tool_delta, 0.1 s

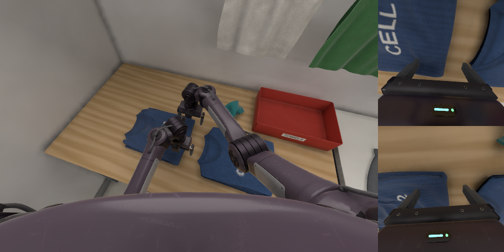R 7 678 459, 0 100 0, 95 1 -30, 110. L -49 679 286, 0 100 0, 95 1 -31, 110. Base. Head 0 58. Camera 741, 0 85 53, 100 0 0

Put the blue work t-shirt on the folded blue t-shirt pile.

R500497501499500500500 L500497501500500500500 B500502500
